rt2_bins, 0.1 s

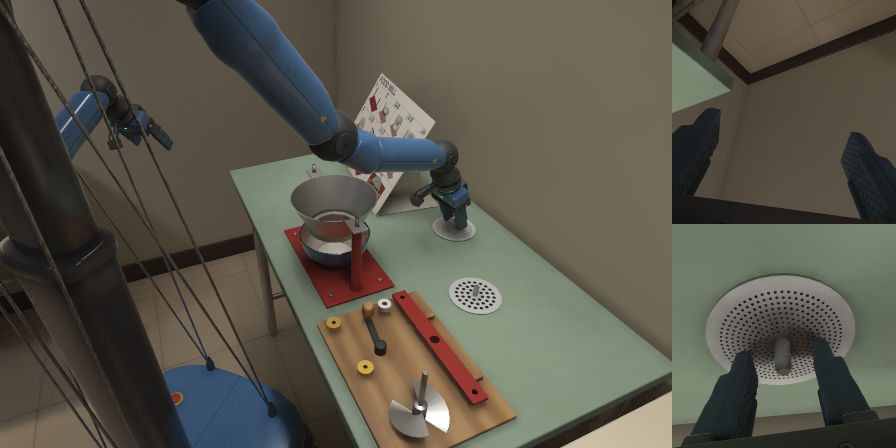R 537 -565 29, 26 -22 -94, 64 77 0, 44. L 396 270 186, 56 4 -83, -6 100 0, 94. Base. Camera -483 -642 721, 75 31 -58, 37 -93 -2

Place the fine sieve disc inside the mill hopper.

0 128 128 126 128 128 128 245 128 128 128 128 128 128 0 128 128 128
